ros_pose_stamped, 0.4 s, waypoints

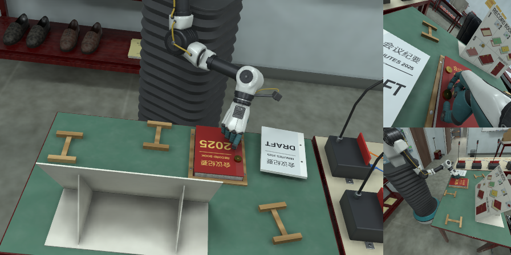R 424 -414 23, 0 0 -100, 24 -97 0, 17, tips 12 24 106, 18 68 107, 7 43 64, -10 41 58, -22 41 52. Base. Camera 765 -1425 991, -34 67 -66, 84 53 11
pose: {position: {x: 0.4243, y: -0.4136, z: 0.0232}, orientation: {x: -0.993, y: -0.121, z: -0.001, w: 0.001}}
gripper: {position: 0.0165}
thumb: {thumb_x: 0.0124, thumb_y: 0.0242, thumb_z: 0.1065}
index: {index_x: 0.0182, index_y: 0.0681, index_z: 0.1073}
middle: {middle_x: 0.0065, middle_y: 0.0433, middle_z: 0.0644}
ring: {ring_x: -0.0097, ring_y: 0.0407, ring_z: 0.0576}
little: {little_x: -0.0220, little_y: 0.0405, little_z: 0.0524}
base: {forward: 0.0000, left: 0.0000, turn_left: 0.000}

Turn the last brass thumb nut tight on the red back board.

pose: {position: {x: 0.4254, y: -0.4153, z: 0.0212}, orientation: {x: -0.943, y: -0.332, z: -0.001, w: 0.002}}
gripper: {position: 0.0130}
thumb: {thumb_x: 0.0174, thumb_y: 0.0291, thumb_z: 0.1064}
index: {index_x: 0.0171, index_y: 0.0657, index_z: 0.1082}
middle: {middle_x: 0.0065, middle_y: 0.0433, middle_z: 0.0744}
ring: {ring_x: -0.0097, ring_y: 0.0407, ring_z: 0.0656}
little: {little_x: -0.0210, little_y: 0.0395, little_z: 0.0594}
base: {forward: 0.0001, left: -0.0004, turn_left: 0.000}
